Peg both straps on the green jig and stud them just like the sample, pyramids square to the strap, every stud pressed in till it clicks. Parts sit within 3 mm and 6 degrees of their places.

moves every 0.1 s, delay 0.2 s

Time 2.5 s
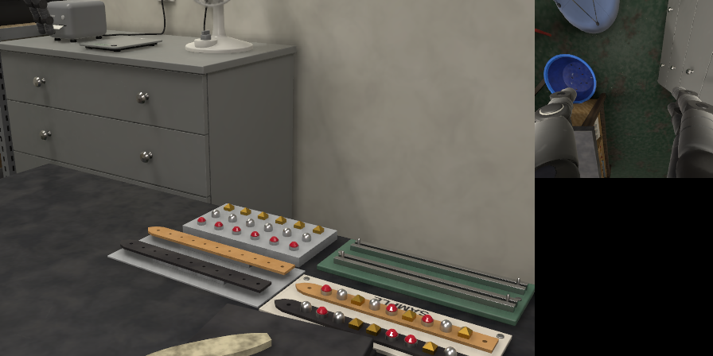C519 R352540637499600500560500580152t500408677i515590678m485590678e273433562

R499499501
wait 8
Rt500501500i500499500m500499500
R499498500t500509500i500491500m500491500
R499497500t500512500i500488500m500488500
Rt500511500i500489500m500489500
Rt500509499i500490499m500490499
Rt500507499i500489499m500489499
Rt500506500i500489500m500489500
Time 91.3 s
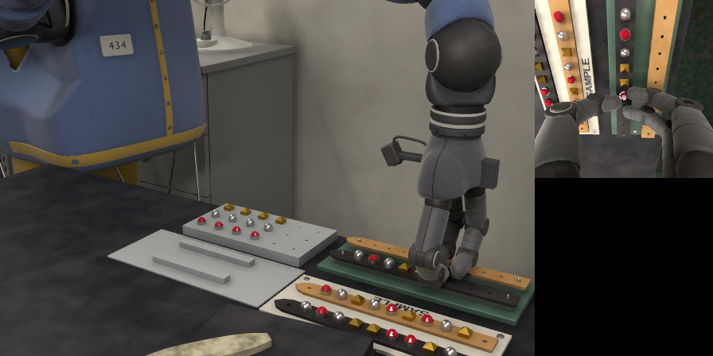C519 R551590427500600500559500581006t500484660i515515661m485510659e448474457

Rm500503501
R500497502
R500493502t500501500
R501492507
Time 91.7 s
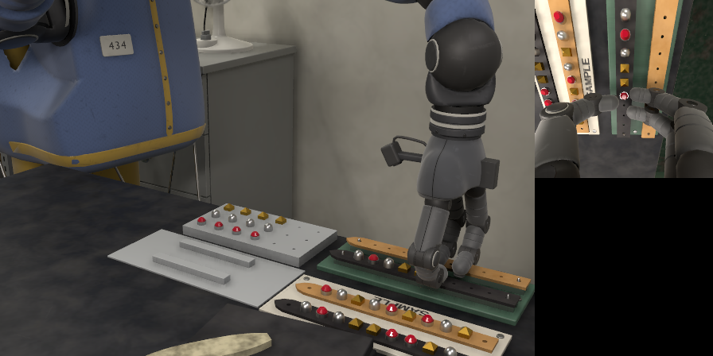C519 R551590427500600500559500581013t500481659i515517660m485516659e448474457

R504494514
R504498515e506500504
R502503509
R499509502
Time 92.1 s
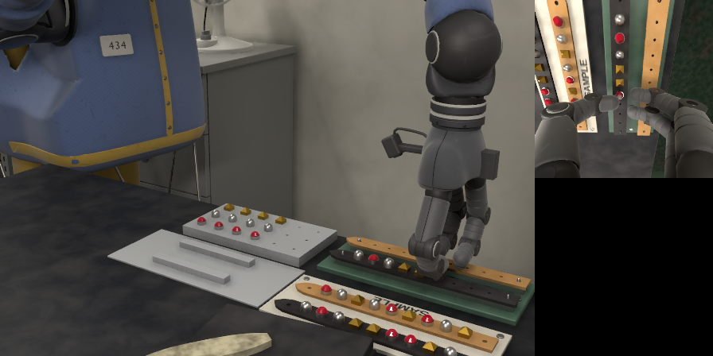C519 R552588430500600500559500581013t500482658i515517660m485516660e448472457

R496516497
R496517496t500498502
Rt500495505
R499511500t500493508
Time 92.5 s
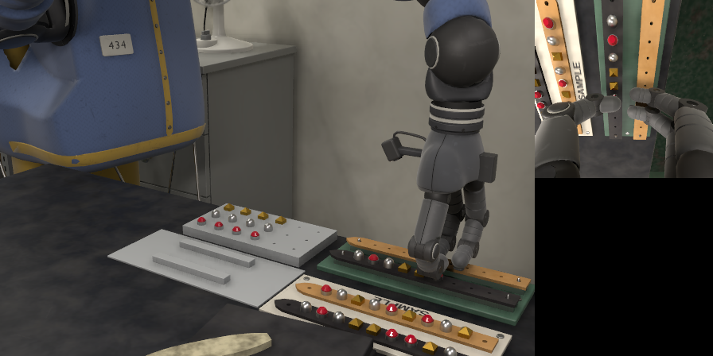C519 R552591431500600500559500581009t500485654i515517660m485516660e448473457

Rt500491510
Rt500490511
R501504503t500488512
R504494507t500487513
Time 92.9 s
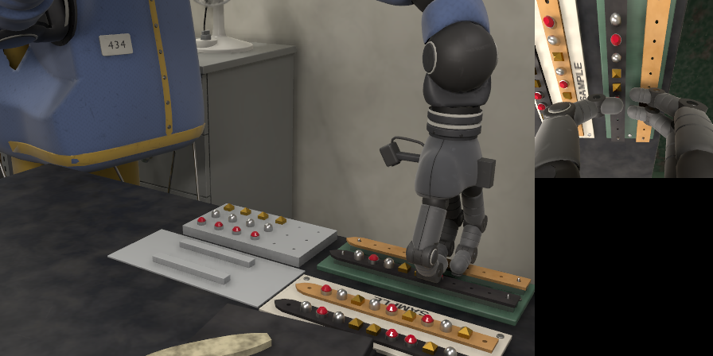C519 R552591431500600499559501581007t500487651i515517660m485516660e448474457

R503488508t500486513
R498487506t500489510
R490489507500499500500t500493505
R483493510500498500500t500500499e485492494
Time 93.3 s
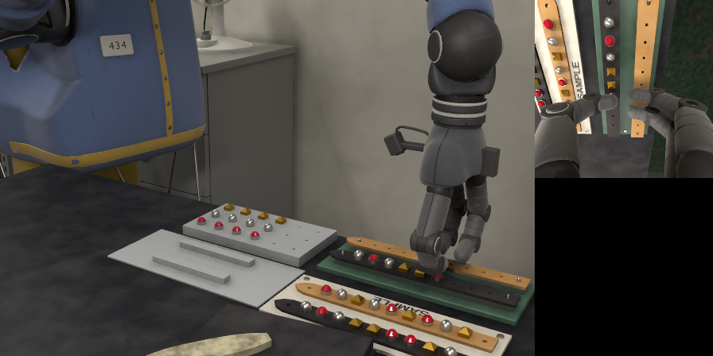C519 R553588433500600500559500581018t500477663i515517660m485516660e449472458

R473496514500497500500t500507494e475491489
R462498520500495500500t500508493e465491485
R455499523501494500500t500506495e459492483
R454498524501493500500t500503497e460492485
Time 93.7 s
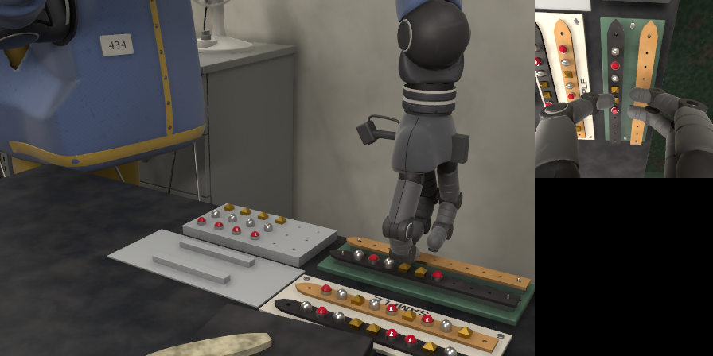C519 R543586438500600499556501583018t500477663i515517660m485516660e440467455

R454498525501493501500
R454498525500494501500
R454499524500494501500e462496489
R454499524501493501500e463496491
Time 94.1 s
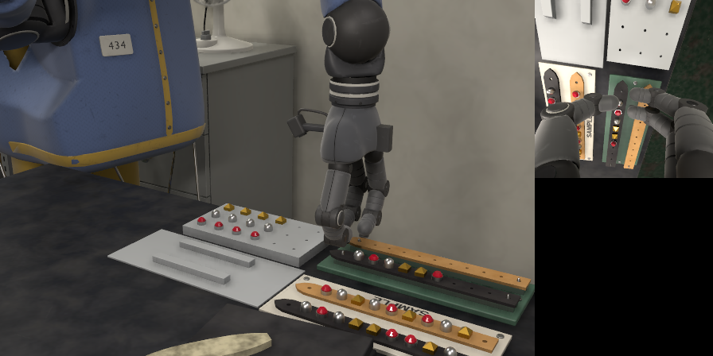C519 R523586448500600499547500588013t500481658i515517660m485516660e421462448

R459500523501494501500e467498493
R467500518501495501500e474500494
R476502514501496501500e482502495
R483503510e488503496
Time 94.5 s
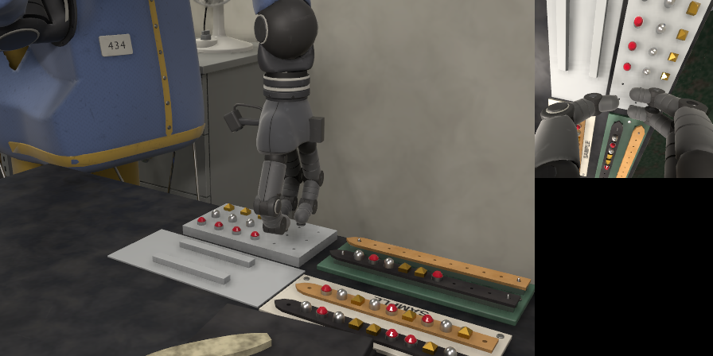C519 R503586458501600499539500592013t500481658i515517660m485516660e404460445

R489503507500499501500
R494502504
R497501502
hold
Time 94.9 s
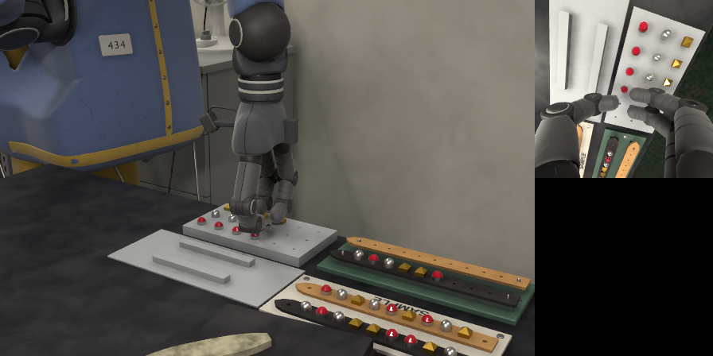C519 R496588462500600500536500593013t500481658i515517660m485516660e397460443

hold
hold
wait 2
R499502502500499500500
R499505502
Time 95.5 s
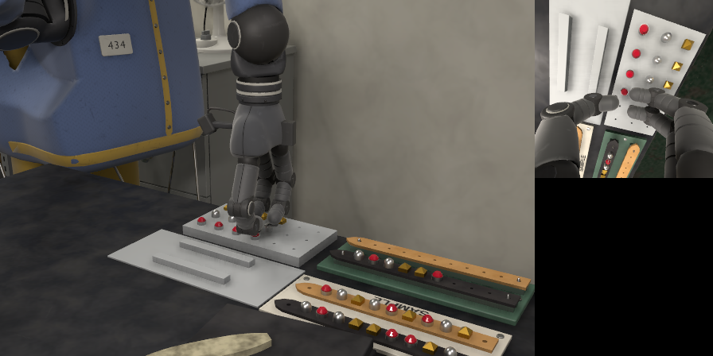C519 R496588462500600500536500593013t500481658i515517660m485516660e397460443

R499507502
R500507502
hold
R500500501
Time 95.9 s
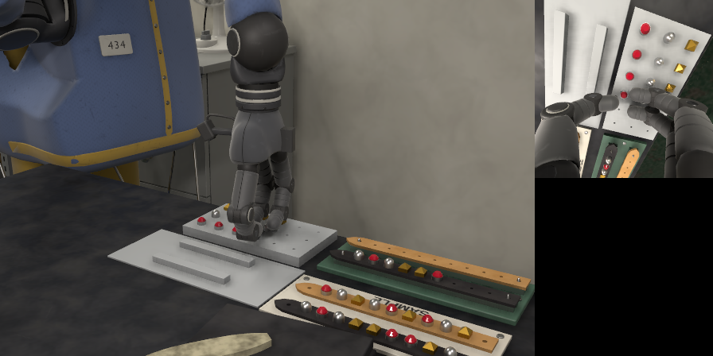C519 R496591462500600500535500594013t500481658i515517660m485516660e397462442

Rt500504500i500496500m500496500
Rm500495500
Rt500504500i500496500m500495500
Rt500504500i500495500m500495500
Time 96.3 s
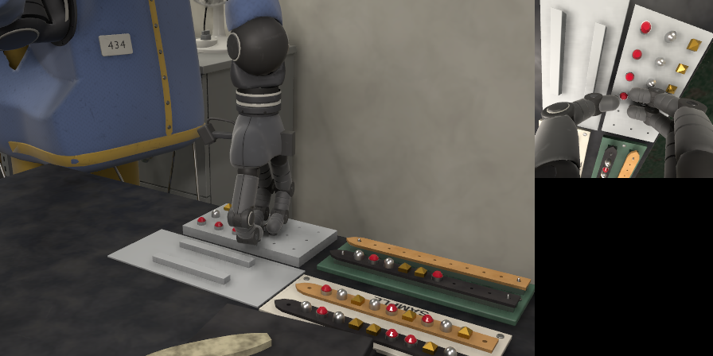C519 R496592462500600500535500594010t500483658i515516660m485515660e398463442

Rt500499500m500495500
Rt500499500i500499500m500500499
Rt500501499i500499499m500500499
Rt500503498
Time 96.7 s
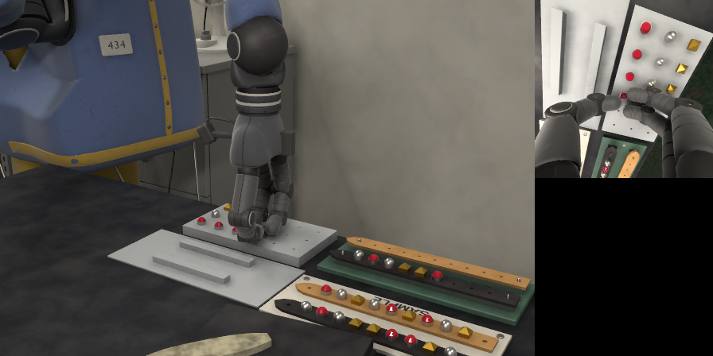C519 R496592462500600500535500594004t500484659i515513660m485509660e398462442

Ri500498499m500499500
hold
hold
R500495501
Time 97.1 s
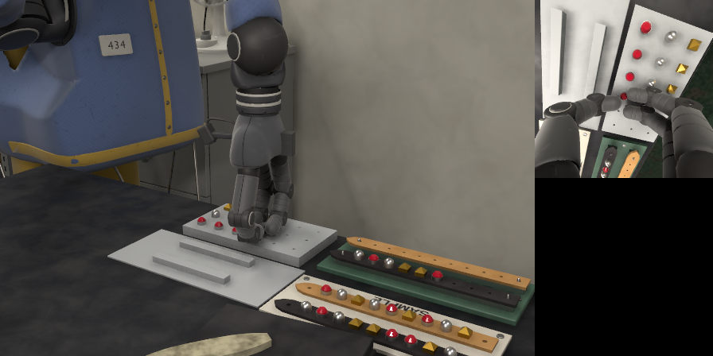C519 R496592462500600500535500594004t500485658i515513660m485509659e398463442

R500490501t500502500
R501486501
R503485500
R510487495500501500500e505494504
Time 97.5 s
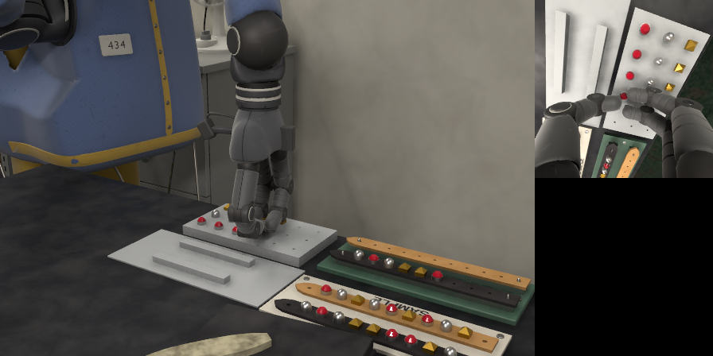C519 R496590462500600500535500594003t500485658i515513660m485509659e397462442

R519490490500503500500
R530494483500504500500
R538497478500505500500
R542498475500505500500e536506506
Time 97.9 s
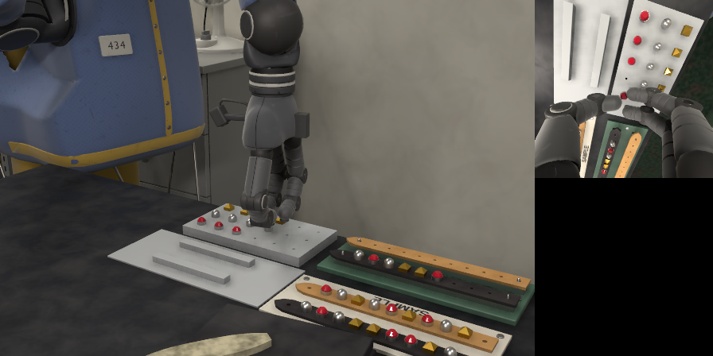C519 R502585459500600500538500593003t500485659i515513660m485509659e400459444

R542499475499505500500e538505508
R541498476499505499500e537508508
R541499476499506499500e538511509
R542499475499506499500e540512510
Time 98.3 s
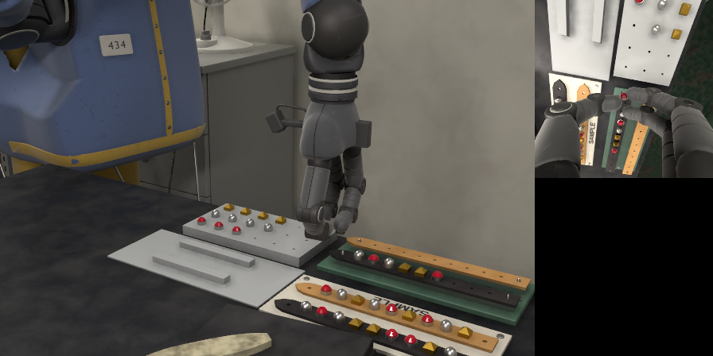C519 R521585447499600501545500589003t500485659i515513660m485509659e415461447

R542499475499505500500e542514512
R542499475499505500500e544515515
R541499476499505499500e543516516
R534499480498505499500
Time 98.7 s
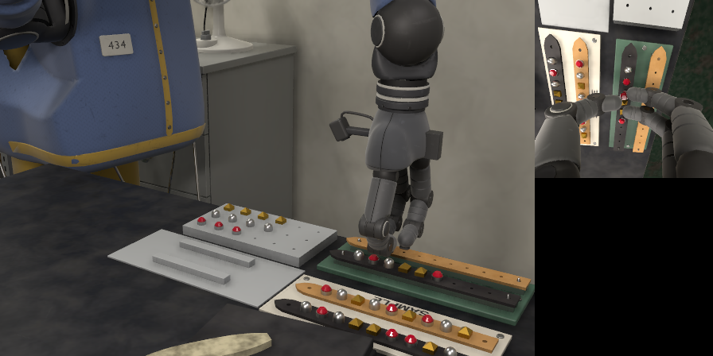C519 R539585435499600501552499585003t500485659i515513660m485509659e433465452

R525500485498504499500
R518501490499502499500
R513501493499501499500
R508502496499501500500
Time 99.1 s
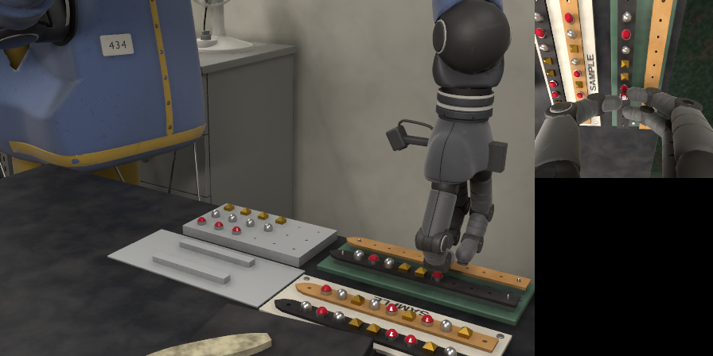C519 R553585426500600501558500582003t500485659i515513660m485509659e449471459

R504500499499501500500
R501499500
hold
hold
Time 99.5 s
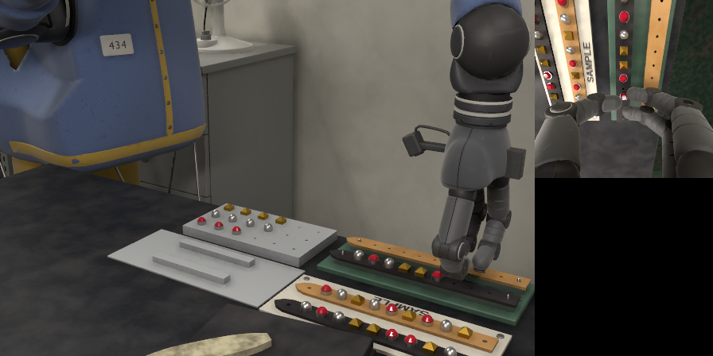C519 R557586424500600500559500581003t500485659i515513660m485509659e454474461

hold
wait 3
R498501502
R497504503
R498504503
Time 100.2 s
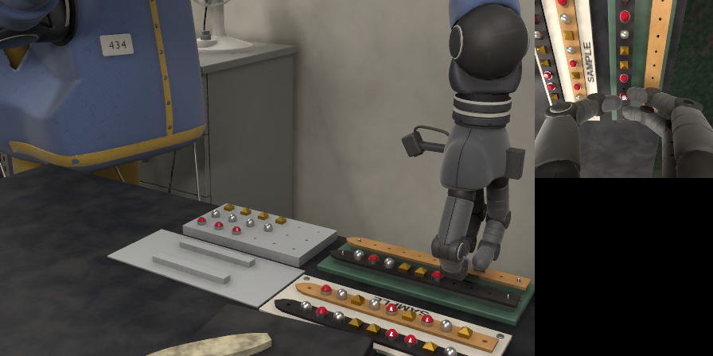C519 R557586424500600500559500581003t500485659i515513660m485509659e454474461

R499503503
R499503502
R500503502
R500502502
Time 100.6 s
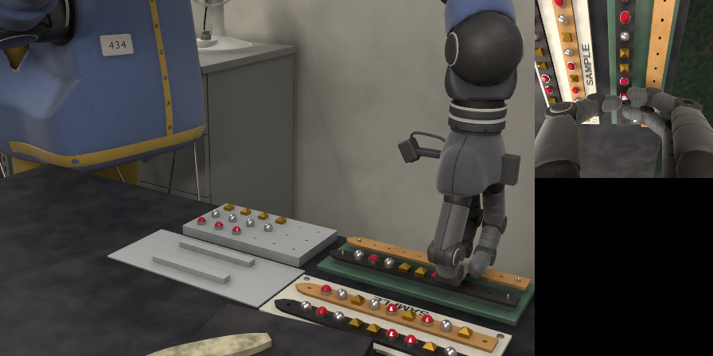C519 R556589425500600500559500581003t500485659i515513660m485509659e453475460

R500501501
hold
hold
hold
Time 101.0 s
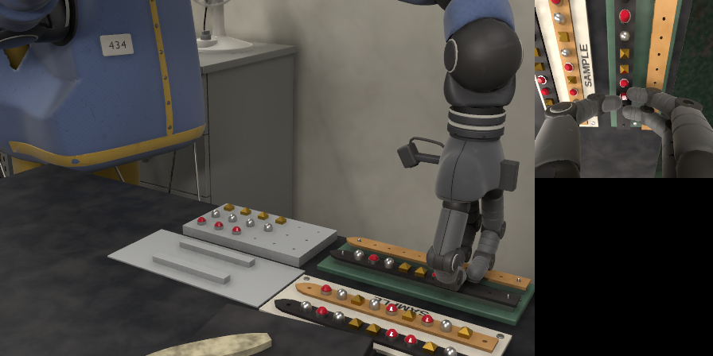C519 R556590425500600500559500581003t500485659i515513660m485509659e453475460

Rt500501499i500498499
Rt500501500i500499500
Rt500498500i500502500m500502500
Rt500497500i500503500m500503500
Rt500495500i500505500m500505500
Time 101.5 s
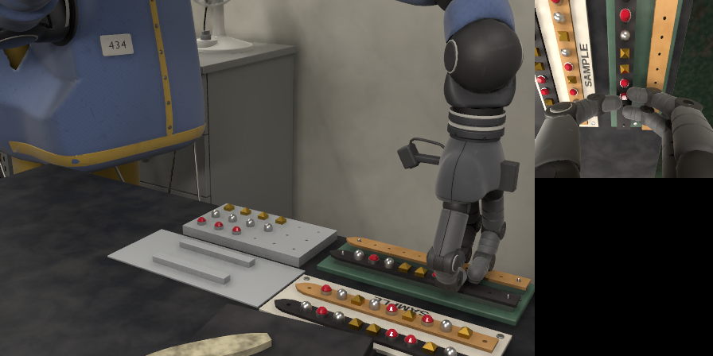C519 R556590425500600500559500581003t500485659i515513660m485509659e453476460

Rt500497500i500503500m500506500
Ri500501500
Rm500504501
R500497502
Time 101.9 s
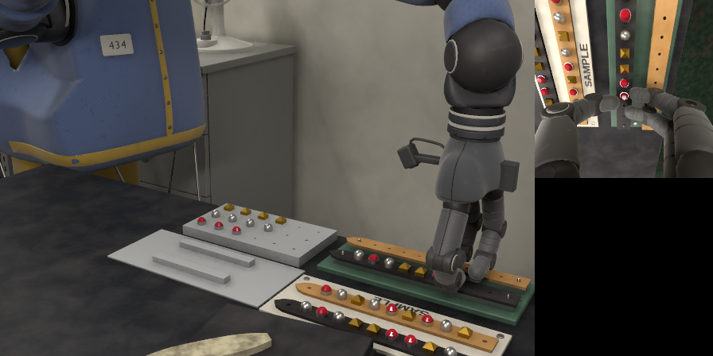C519 R556590425500600500559500581012t500481659i515517660m485513659e453476460

R500494503
R501492507
R503493513
R504498514t500501500
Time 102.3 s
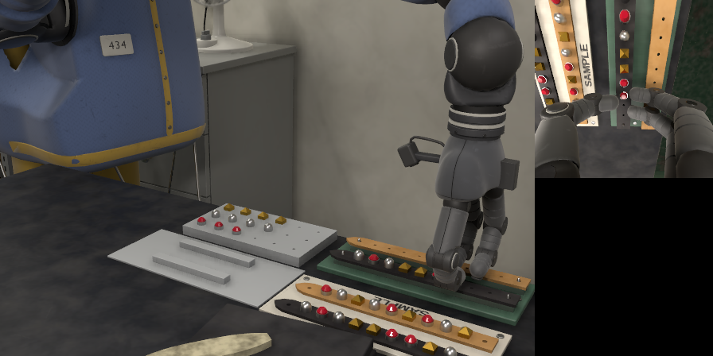C519 R556589425500600500559500581014t500481659i515517660m485517660e453475460

R502503508
R499509502
R496515497
R496517496e503512497
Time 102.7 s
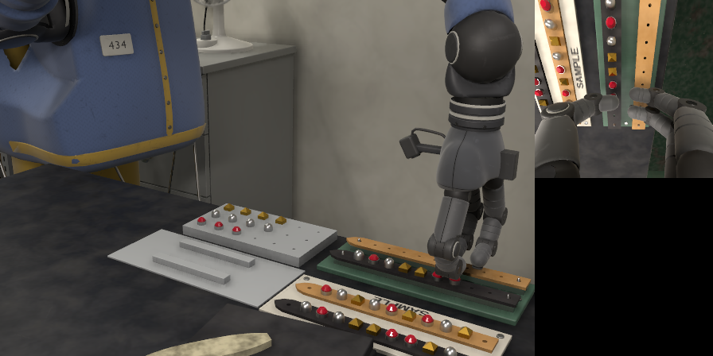C519 R557589429500600500559500581013t500481659i515517660m485517660e454474460

Rt500496505
R500512501t500493507
Rt500491509
R500511502t500490510
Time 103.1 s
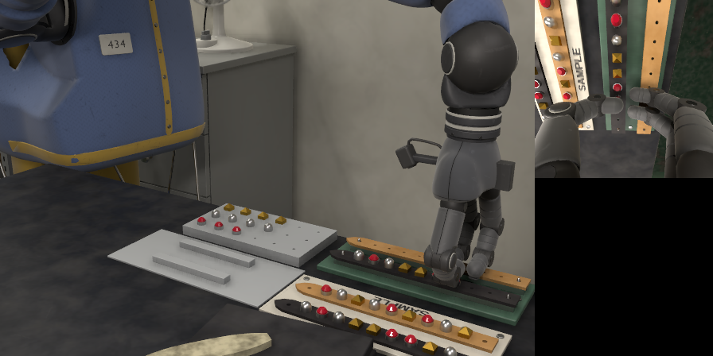C519 R556591428500600499559501581007t500488652i515517660m485517660e454475460

R501505504t500488512
R504494507t500487513
R503488508t500487513
R498487507t500489509
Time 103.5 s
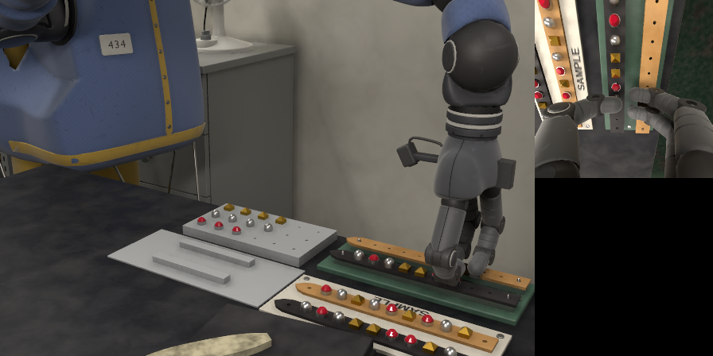C519 R557590428500600499559501581010t500485655i515517660m485517660e454475460

R491489508t500494504
R486493512500498500500t500500499
R480496520500496500500t500507494
R471498527500496500500t500508494e472490487
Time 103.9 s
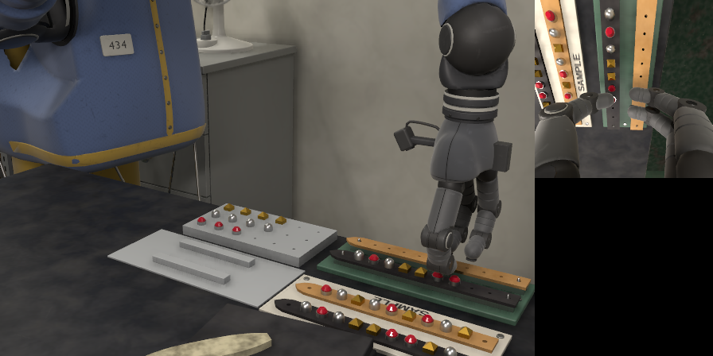C519 R555586432500600500558500581022t500473666i515517660m485517660e451472460

R465498531501495500500t500506495e467489486
R465498533501494500500e468491487
R465499533501495500500e471494488
R465499533501495501500e472496489
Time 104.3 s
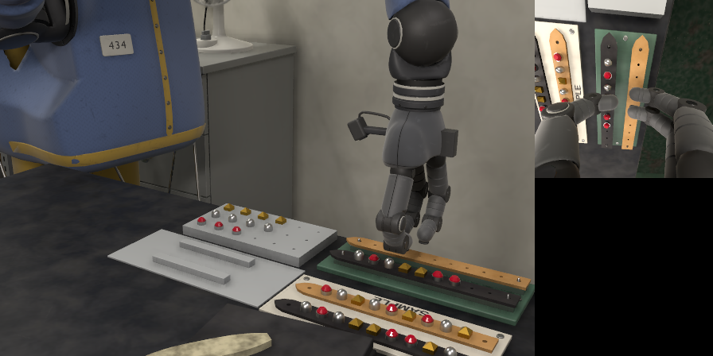C519 R542586444500600499552500585014t500480659i515517660m485517660e438466454

R464499532501494501500e473495491
R464498532501494501500e474495492
R465498533501495501500e475497492
R466499532500495500500e476497493
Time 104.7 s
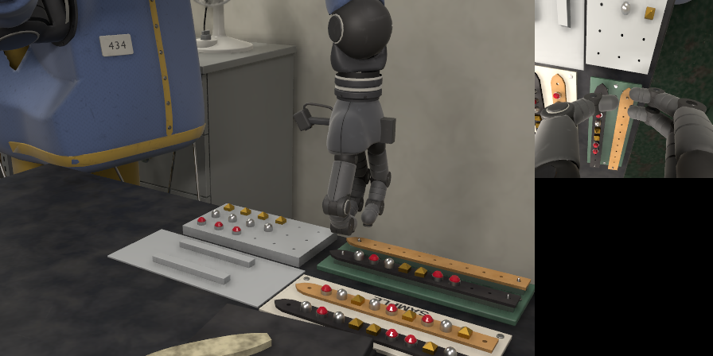C519 R526586458500600499545500589014t500481659i515517660m485517660e424462450

R468500530501495501500e479498494
R474501524501496501500e484500495
R481503518501497501500
R487503513501498501500
